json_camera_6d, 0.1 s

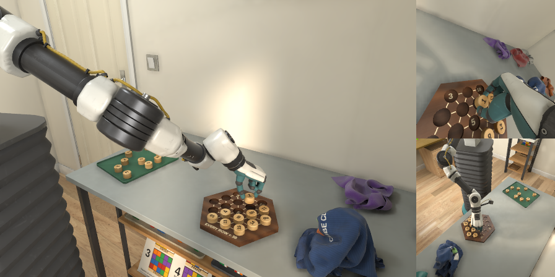R 134 179 878, 1 92 40, 98 -9 19, 16, tips 16 24 125, 15 66 126, 6 45 63, -10 43 56, -22 42 51. Base. Camera 1359, -1 -92 -40
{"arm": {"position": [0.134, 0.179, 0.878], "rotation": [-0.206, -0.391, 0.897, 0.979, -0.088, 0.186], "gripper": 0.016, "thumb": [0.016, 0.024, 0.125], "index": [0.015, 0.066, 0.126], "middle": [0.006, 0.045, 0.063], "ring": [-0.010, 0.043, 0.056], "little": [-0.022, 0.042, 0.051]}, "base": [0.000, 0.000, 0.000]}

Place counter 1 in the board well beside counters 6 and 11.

{"arm": {"position": [0.139, 0.183, 0.876], "rotation": [-0.190, -0.392, 0.900, 0.982, -0.083, 0.171], "gripper": 0.001, "thumb": [0.016, 0.038, 0.122], "index": [0.017, 0.052, 0.121], "middle": [0.006, 0.045, 0.063], "ring": [-0.010, 0.043, 0.056], "little": [-0.022, 0.042, 0.051]}, "base": [0.000, 0.000, 0.000]}
